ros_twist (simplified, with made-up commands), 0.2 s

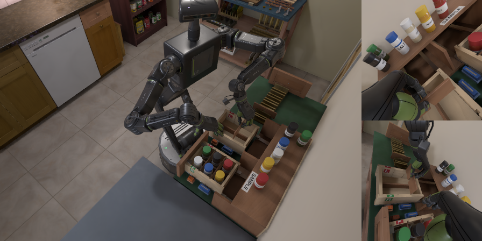R 408 -259 264, 0 1 -100, 48 88 0, 96, tips 15 -12 123, 21 106 124, 4 106 125, -13 107 122, -28 104 102. L 451 -32 176, -5 -4 -100, -100 -5 5, 0, tips 17 -42 123, 21 -58 124, 5 -56 121, -10 -40 66, -21 -39 60. Base. Camera 823 -783 1213, -46 40 -79, 66 75 -1

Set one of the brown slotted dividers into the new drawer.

right_twist: {linear: {x: 0.000, y: 0.000, z: 0.000}, angular: {x: 0.00, y: 0.00, z: 0.00}}
right_gripper: {position: 0.096}
right_thumb: {thumb_x: 0.000, thumb_y: 0.000, thumb_z: 0.000}
right_index: {index_x: 0.000, index_y: 0.000, index_z: 0.000}
right_middle: {middle_x: 0.000, middle_y: 0.000, middle_z: 0.000}
right_ring: {ring_x: 0.000, ring_y: 0.000, ring_z: 0.000}
right_little: {little_x: 0.000, little_y: 0.000, little_z: 0.000}
left_twist: {linear: {x: 0.000, y: 0.000, z: -0.029}, angular: {x: 0.00, y: 0.00, z: 0.00}}
left_gripper: {position: 0.000}
left_thumb: {thumb_x: 0.000, thumb_y: 0.000, thumb_z: 0.000}
left_index: {index_x: 0.000, index_y: 0.000, index_z: 0.000}
left_middle: {middle_x: 0.000, middle_y: 0.000, middle_z: 0.000}
left_ring: {ring_x: 0.000, ring_y: 0.000, ring_z: 0.000}
left_little: {little_x: 0.000, little_y: 0.000, little_z: 0.000}
cmd_vel: {linear: {x: 0.000, y: 0.000}, angular: {z: 0.00}}
